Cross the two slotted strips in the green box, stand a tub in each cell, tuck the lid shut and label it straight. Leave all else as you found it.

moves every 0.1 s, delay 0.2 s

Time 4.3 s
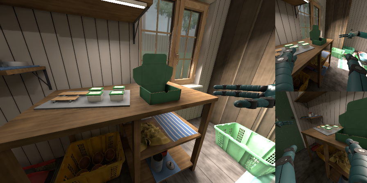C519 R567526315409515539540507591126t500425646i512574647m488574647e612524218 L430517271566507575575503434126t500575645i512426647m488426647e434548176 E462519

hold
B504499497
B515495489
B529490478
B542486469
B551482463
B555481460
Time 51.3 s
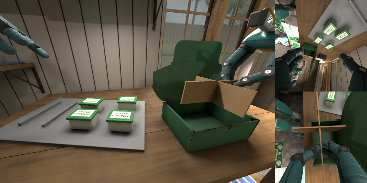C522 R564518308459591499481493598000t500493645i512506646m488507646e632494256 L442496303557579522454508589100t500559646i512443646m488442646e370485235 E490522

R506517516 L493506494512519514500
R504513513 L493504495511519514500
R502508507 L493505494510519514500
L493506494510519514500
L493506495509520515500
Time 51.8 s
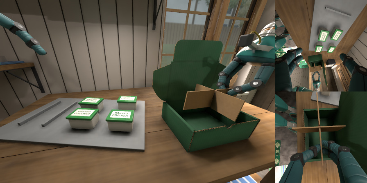C522 R569526316461592499481493598000t500493645i512506646m488507646e631497257 L438499300543586525489477597100t500559646i512443646m488442646e369483234 E490522

L493506495508520515500
L492505495508520515500
L492505494507521515500
L493505494505521515500
L493506495505521515500
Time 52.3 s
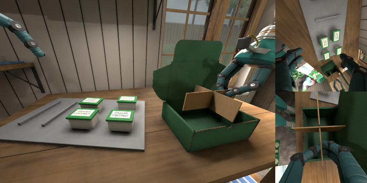C522 R569527317461592500481492598000t500493645i512506646m488507646e631497257 L433502297528592527532464588100t500559646i512443646m488442646e369480233 E490522

R500500501 L493506495505521516500
L493506495504521516500
L493506494504521516500
L493506494504521516500
L493506494504522516500
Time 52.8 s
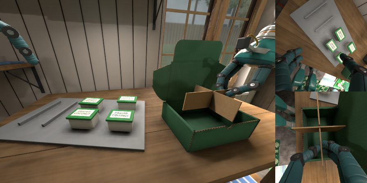C522 R569527317461592500481492598000t500493645i512506646m488507646e631497257 L429505294511595528572473564100t500559646i512443646m488442646e369478234 E490522

L493506494504522516500
L493505495504518514500
L495504496503514511500
L497502498502508507500
L499501499501503503500
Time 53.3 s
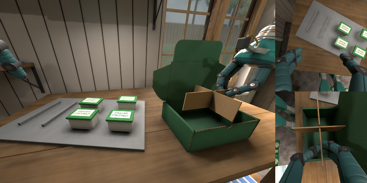C522 R569527317461592500481492598000t500493645i512506646m488507646e631497257 L425509291495594534595494530100t500559646i512443646m488442646e368475232 E490522

hold
hold
hold
R499503504498500499500
R498506508497500498500
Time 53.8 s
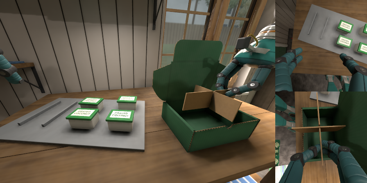C522 R569527317461592500481492598000t500493645i512506646m488507646e631497257 L424509291492593536597500522100t500559646i512443646m488442646e368475232 E490522

R498512509497500498500
R499518505498500499500
R500523502
R500526500
R500526500
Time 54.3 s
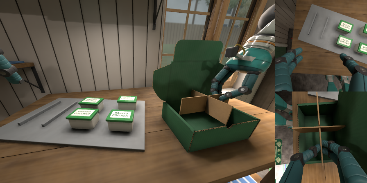C522 R568533320463593496481497598000t500493645i512506646m488507646e628498261 L424509291492593536597500522100t500559646i512443646m488442646e368475232 E490522

R500524500
R500519500500500500500
R500514500
R501508500
hold
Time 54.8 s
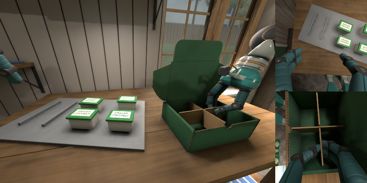C522 R568545320463593496481497598000t500493645i512506646m488507646e627504258 L424509291492593536597500522100t500559646i512443646m488442646e368475232 E490522

R500500500
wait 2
R500501500
R500503500
R500505500
R499505500
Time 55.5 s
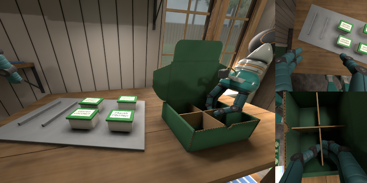C522 R568546320463593496481497598000t500493645i512506646m488507646e627505258 L424509291492593536597500522100t500559646i512443646m488442646e368475232 E490522

R499504500
R500500500
hold
hold
hold
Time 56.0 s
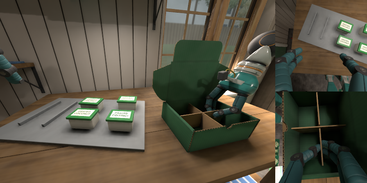C522 R568548320463593496481497598000t500493645i512506646m488507646e627505258 L424509291492593536597500522100t500559646i512443646m488442646e368475232 E490522

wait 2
Rt500518490i500483491m500484492
Rt500507497i500493497m500494497
Rt500499500i500501500m500501500
Rt500498500i500502500m500502500
Rt500497500i500503500m500503500
Rt500496500i500504500m500504500
Rt500493500i500507500m500507500
Rt500495500
hold
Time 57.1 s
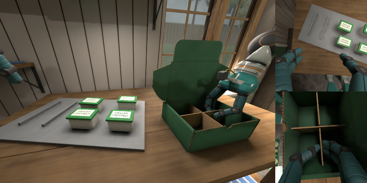C522 R568548320463593496481497598004t500489645i512510646m488510646e627505258 L424509291492593536597500522100t500559646i512443646m488442646e368475232 E490522

hold
Rt500499500
hold
R500499500
R500491500
R500481500t500498500i500502500m500502500
R500469500
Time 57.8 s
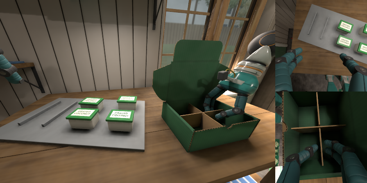C522 R568548320463593496481497598016t500483645i512516646m488516646e627505258 L424509291492593536597500522100t500559646i512443646m488442646e368475232 E490522

R500461500
R500471500
R500489500
hold
hold
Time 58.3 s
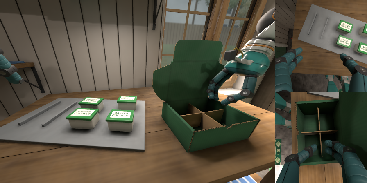C522 R568534320463593496481496598019t500481645i512517646m488518646e628499261 L424509291492593536597500522100t500559646i512443646m488442646e368475232 E490522

hold
B499498500
B498494500
B497490500
B496485500
B494481499
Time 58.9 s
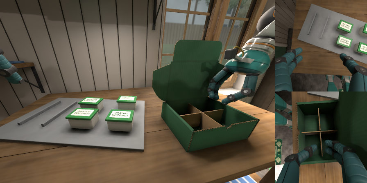C522 R568533320463593496481497598019t500481645i512518647m488518646e628499261 L424509291492593536597500522100t500559646i512443646m488442646e368475232 E490522

B492477499
B491474500
B491471500
B490468499
B489465499
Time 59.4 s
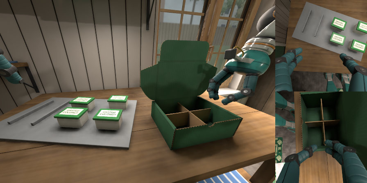C522 R568533320463593496481497598019t500481645i512518647m488518646e628499261 L424509291492593536597500522100t500559646i512443646m488442646e368475232 E490522

B488464499
B488463499
B488462499
B488462500
B488462500
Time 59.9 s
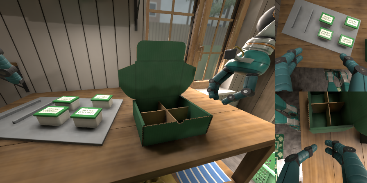C522 R568533320463593496481497598019t500481645i512518647m488518646e630499260 L424509291492593536597500522100t500559646i512443646m488442646e370475231 E490522

B488463499
B488464499
B489466499
B490469500
B491472500
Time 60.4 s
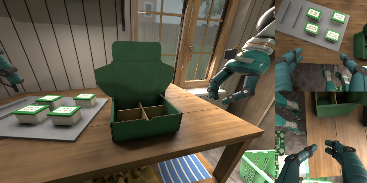C522 R568533320463593496481497598019t500481645i512518647m488518646e630499260 L424509291492593536597500522100t500559646i512443646m488442646e369475231 E490522

B492475500
B493478499
B494482499
B496487500
B497491500
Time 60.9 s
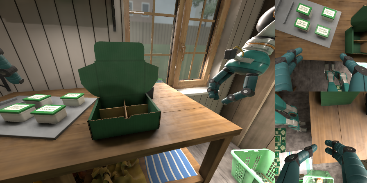C522 R568533320463593496481497598019t500481645i512518647m488518646e628499261 L424509291492593536597500522100t500559646i512443646m488442646e367475232 E490522

hold
hold
hold
hold
hold
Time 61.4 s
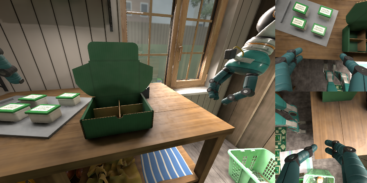C522 R568533320463593496481497598019t500481645i512518647m488518646e628499261 L424509291492593536597500522100t500559646i512443646m488442646e367475232 E490522

hold
E510500
E535500
E568500
E594500
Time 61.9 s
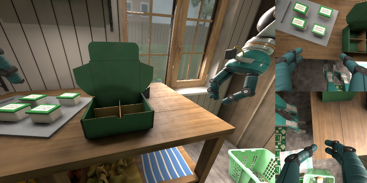C522 R568533320463593496481497598019t500481645i512518647m488518646e628499261 L424509291492593536597500522100t500559646i512443646m488442646e367475232 E490522

E603500
E590500
E560500
hold
hold
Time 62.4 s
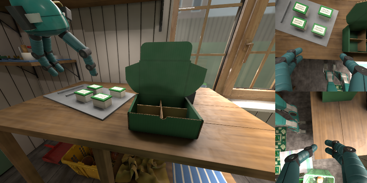C522 R602533282465593512525497597019t500481645i512518647m488518646e630499203 L459509317508593536598500478100t500559646i512443646m488442646e383475288 E516522

hold
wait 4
Lt500502501i500497501m500498501
Lt500507501i500492501m500493501
Lt500510501i500488501m500488501
Lt500510500i500487500m500487500
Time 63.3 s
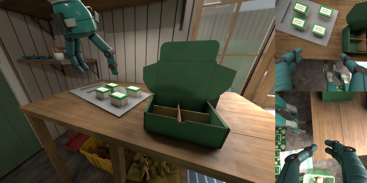C522 R607533270466593516535497594019t500481645i512518647m488518646e627499189 L469509321512593535595500468101t500560646i512442646m488441647e390475300 E522522

Lt500509499
hold
hold
hold
R496483504501500501500t500497500i500503500m500503500 L504503509500501500500t500497500i500504500m500504500
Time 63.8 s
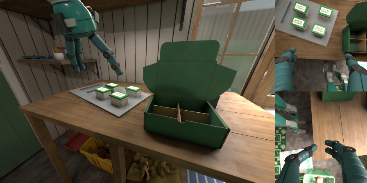C522 R607533270466593516535497594019t500481645i512518647m488518646e627499189 L469509321512593535595500468126t500574646i512426647m488426647e390475300 E522522

R491468510503501501500 L508507520500503500500t500488500i500512500m500512500
R485467519506502502500i500503500 L513512532501505500500
R478475525508502504500 L516515540501506499500t500490499i500510499m500510499
R475479529509502505500 L518516543501506499500t500493499i500508499m500508499
R474480531510503505500 L518516544501506499500t500494500i500504500m500503500
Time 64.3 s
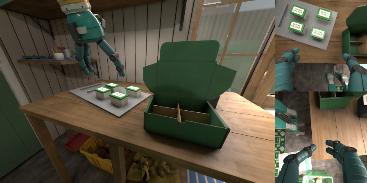C522 R603523275465591521537493593025t500479645i512520647m488520647e628496193 L472512329513593535593500464112t500565646i512436647m488436647e393478302 E522522

R473480531510503505500 L518516544501506499500t500498500i500499500
R475480529509502505500 L518516544502506499500t500501501i500504500m500503500
R484487518506501503500 L518516545502506500500t500501500i500502500m500503500
L518516545502507500500t500499500m500501500
R500500500 L518516543501507499500t500492500i500505500m500505500
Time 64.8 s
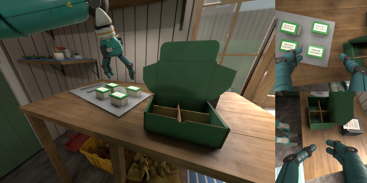C522 R589511291458583537542481589025t500478645i512521647m488521647e626499205 L482521352518592534589499454099t500559646i512442647m488442647e403485307 E522522

L517516541501506499500t500499500i500502500m500501500
L514519536502505499500t500495500i500505500m500505500
L511523527502504499500t500502500i500498500m500498500
L506523514
L502519505
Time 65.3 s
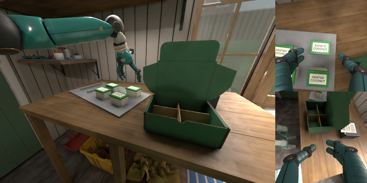C522 R588510293458582539542480588025t500478645i512521647m488521647e625499206 L490530375523592533583500444091t500555646i512447647m488447647e417489312 E522522

L500511501i500498500
hold
hold
hold
L501506499
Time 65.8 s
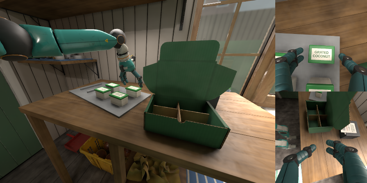C522 R588510293458582539542480588025t500478645i512521647m488521647e625499206 L492537378524591534582500443095t500557646i512445647m488445647e420492312 E522522

L503512499500500501500t500495500i500504500m500503500
L503516500t500494500m500504500
L502515500i500505500m500504500
L500510500i500505500m500504500
Li500505500m500504500
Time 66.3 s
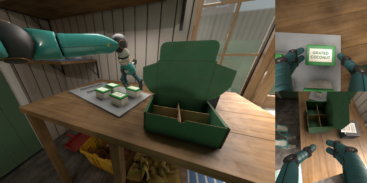C522 R588510293458582539542480588025t500478645i512521647m488521647e625500206 L493542378523591534582500443087t500552646i512448647m488447647e421494312 E522522

Li500505500m500505500
Lt500498500i500499500m500505500
Lt500502500m500505500
Lt500498500i500503500m500501500
Lt500492500i500508500m500505500
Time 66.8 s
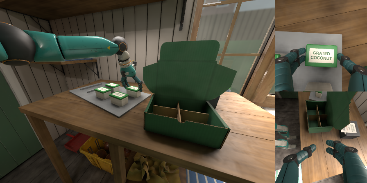C522 R588510293458582539542480588025t500478645i512521647m488521647e625500206 L493544378523591534582500443082t500551646i512451647m488452647e421495312 E522522

Lt500485499i500512500m500509500
Lm500510500
Lt500485499i500512499m500512499
L500498500
L500491500
L500481500
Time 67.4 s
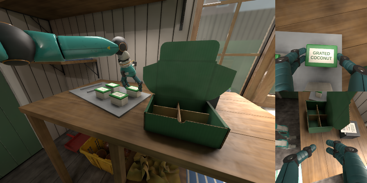C522 R588510293458582539542480588025t500478645i512521647m488521647e625500206 L493544378523591534582501443079t500549646i512453647m488453647e421495312 E522522

L499468500
L499460499499500500500
L498460495499503503500
L496465488499507507500
L492472477498513512500
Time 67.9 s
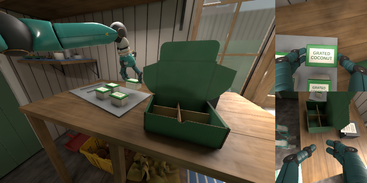C522 R588510293458582539542480588025t500478645i512521647m488521647e625499206 L493532378523591533582500443079t500550646i512454646m488454646e421489313 E522522

L488478468497518517500e497485502
L487482463497521519500
L487482462497522520500
L489483462497520520500
L493485463497518518500e501476502
